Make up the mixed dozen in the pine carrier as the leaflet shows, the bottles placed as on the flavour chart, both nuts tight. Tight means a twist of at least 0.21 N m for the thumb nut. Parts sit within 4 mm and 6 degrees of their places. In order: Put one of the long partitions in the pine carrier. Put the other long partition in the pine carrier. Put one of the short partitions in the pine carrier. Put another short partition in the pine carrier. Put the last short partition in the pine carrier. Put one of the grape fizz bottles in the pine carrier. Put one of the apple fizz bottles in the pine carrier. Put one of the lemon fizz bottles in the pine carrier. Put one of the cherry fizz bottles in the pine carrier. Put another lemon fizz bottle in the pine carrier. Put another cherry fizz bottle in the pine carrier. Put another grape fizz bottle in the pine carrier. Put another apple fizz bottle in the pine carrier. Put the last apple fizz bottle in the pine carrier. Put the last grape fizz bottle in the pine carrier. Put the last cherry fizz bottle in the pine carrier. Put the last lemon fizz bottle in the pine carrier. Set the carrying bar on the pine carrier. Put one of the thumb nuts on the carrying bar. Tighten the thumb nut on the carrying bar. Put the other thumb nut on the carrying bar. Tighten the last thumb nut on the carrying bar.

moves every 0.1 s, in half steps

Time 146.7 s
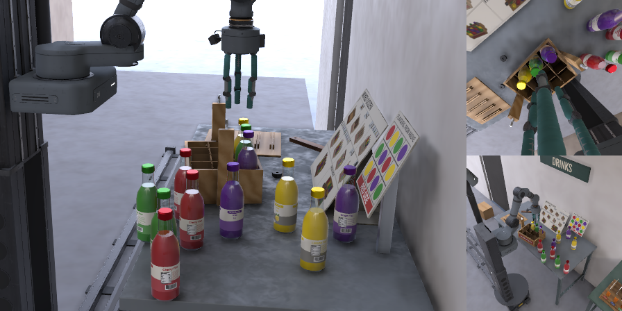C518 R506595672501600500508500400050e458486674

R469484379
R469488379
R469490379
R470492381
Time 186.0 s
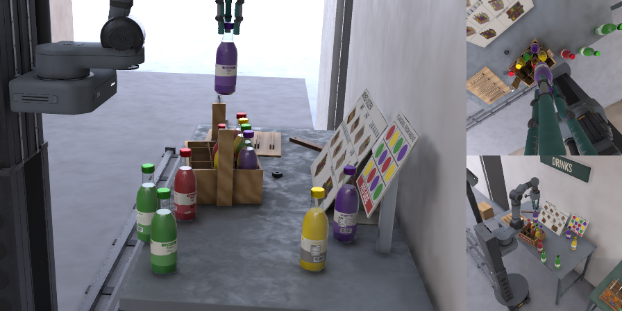C518 R498546666500600499508499400029e440481664

R489538619e492500558
R490564604e494500552
R491590577
R494608550
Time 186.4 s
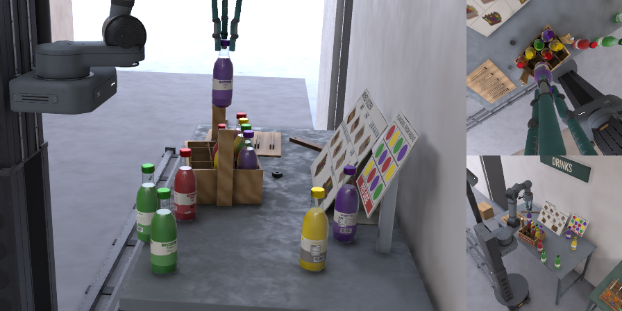C518 R496560690500600499508499400029e439481675

R498610523
R500602506
R499580499500500500500
R498560496
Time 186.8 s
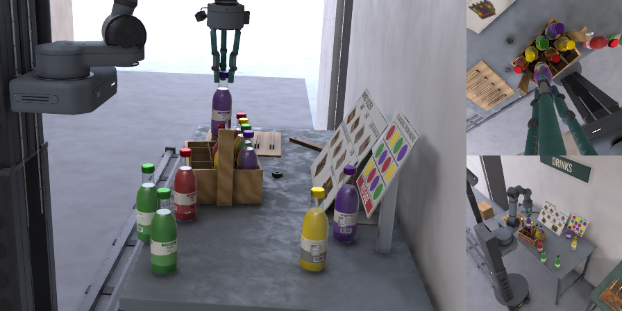C518 R496584693500600500508500400029e445482679

R498536496
R500516497
R500504497
R499500499
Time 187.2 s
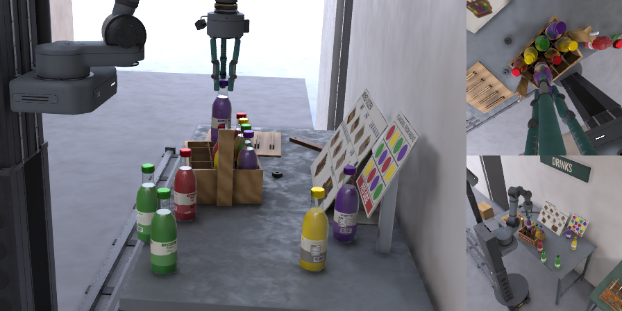C518 R496589693500600500508500400029e448483680

hold
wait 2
R500500500
R500504500
R497508500499500499500
